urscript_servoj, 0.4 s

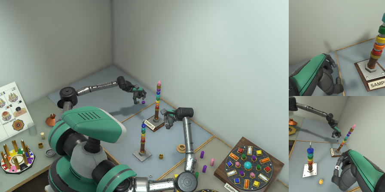R joints 109 43 -59 94 106 -84 4, 537 -82 1012, -19 13 -97, 57 82 0, 3, tips 18 34 106, 19 60 107, 7 44 67, -10 41 60, -21 40 54. L joints 111 59 -88 85 82 -55 43, 694 277 857, 3 -32 -95, -99 -14 1, 20, tips 16 -22 106, 17 -72 108, 6 -43 74, -10 -40 66, -22 -39 60. Torso joints 111. Base. Camera -437 -871 2257, 55 54 -64, 72 -69 4
servoj([1.9050, 0.7545, -1.0349, 1.6373, 1.8464, -1.4700, 0.0715]) # right
rq_move(246) # right
set_thumb([0.018, 0.034, 0.106]) # right
set_index([0.019, 0.060, 0.107]) # right
set_middle([0.007, 0.044, 0.067]) # right
set_ring([-0.010, 0.041, 0.060]) # right
set_little([-0.021, 0.040, 0.054]) # right
servoj([1.9300, 1.0240, -1.5391, 1.4803, 1.4342, -0.9546, 0.7501]) # left
rq_move(201) # left
set_thumb([0.016, -0.022, 0.106]) # left
set_index([0.017, -0.072, 0.108]) # left
set_middle([0.006, -0.043, 0.074]) # left
set_ring([-0.010, -0.040, 0.066]) # left
set_little([-0.022, -0.039, 0.060]) # left
set_torso([0.111])
set_base([0.000, 0.000, 0.0000])

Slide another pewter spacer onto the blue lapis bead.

servoj([1.9508, 0.6086, -0.9776, 1.5807, 1.9869, -1.5953, -0.0619]) # right
rq_move(255) # right
set_thumb([0.019, 0.036, 0.105]) # right
set_index([0.019, 0.057, 0.106]) # right
set_middle([0.007, 0.044, 0.066]) # right
set_ring([-0.010, 0.041, 0.059]) # right
servoj([1.8588, 0.8632, -1.5749, 1.2053, 1.2569, -0.8965, 0.9869]) # left
set_index([0.016, -0.071, 0.108]) # left
set_ring([-0.010, -0.041, 0.065]) # left
set_little([-0.021, -0.039, 0.060]) # left
set_base([0.000, 0.000, -0.0004])
